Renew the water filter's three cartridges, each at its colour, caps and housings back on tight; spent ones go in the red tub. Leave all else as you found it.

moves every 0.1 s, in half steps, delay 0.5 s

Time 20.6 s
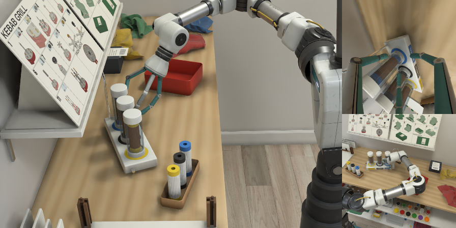C533 R448738627446578468578531446075t500456700i538522699m462522700e554670708

hold
Rt500513500i512507500m508495500
Rt500511502i518510500m501499500
Rt500512501m513492500
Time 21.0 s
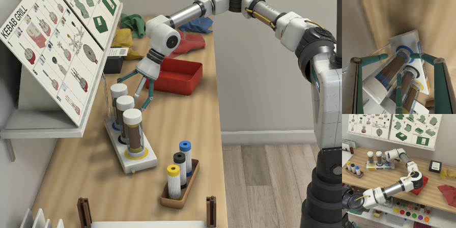C533 R442738624446578468578531446075t500456700i538522699m462522700e548668704

Rt500516499m514491499
Rt500516499m515490499
Rt500516498m515489497
hold
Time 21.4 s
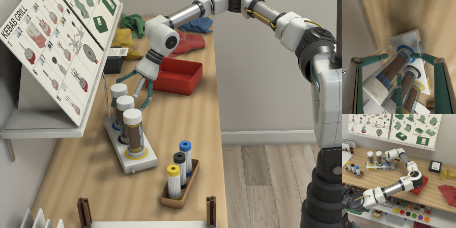C533 R441738623446578468578531446073t500460700i541524700m465521700e548668703

hold
Rm514488497
hold
hold
R501500494
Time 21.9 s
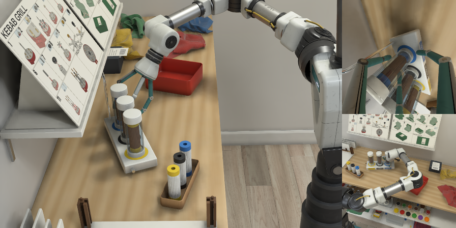C533 R441738623446578468578532445077t500467702i556532700m468520701e548668703

R497500490
R492500489
R488500488
R486500486
R486502484
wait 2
R499498496m507491498
Rm506495498
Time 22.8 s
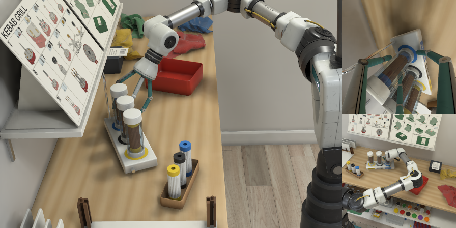C533 R440738623446578468578531445075t500469702i556532700m471521701e547668703

hold
R504498497m507495498
R508496501500502500500
R517494504500506500500
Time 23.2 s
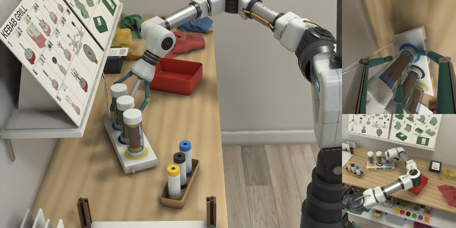C533 R438738621446578468578531446068t500473701i556532700m475516700e544668701

R525494508500510500500
R534494511500512500500
R536494513500512500500
R532494512500514500500m507496498
Rm508495498
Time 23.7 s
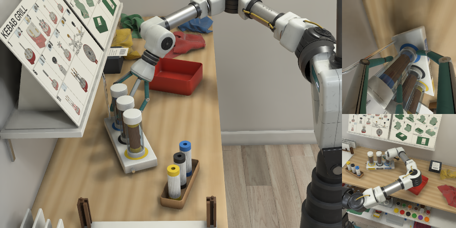C533 R438738621446578468577531445067t500474701i556532700m475516700e544668701

R510494501500508500500
R510494501500504500500
R510494503
hold
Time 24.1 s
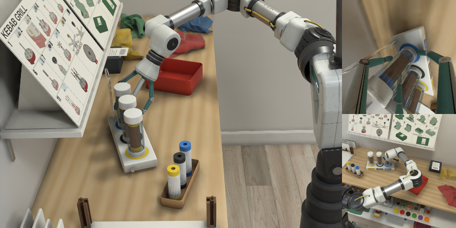C533 R441738623444578471574531440068t500473702i556532700m475516700e547667703

hold
R521494505500508500500
R534494509500514500500
R546494514500518500500
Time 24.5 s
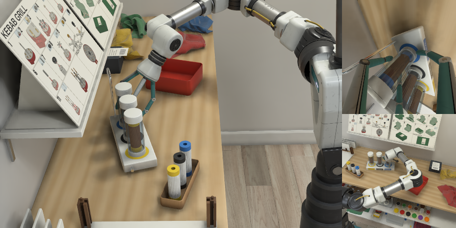C533 R442738623443578473572531438068t500473702i556532700m475517701e548666703

R551494515500520500500
R550494513500520500500e526484512
R550496509500520500500
R552494509500520500500
R551494507500520500500
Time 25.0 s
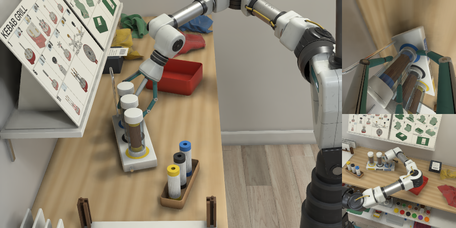C533 R444738624442578476569531435068t500473702i556532700m475517701e549665703

R541496504502520500500
R533494501502520500500
hold
Rm510494497
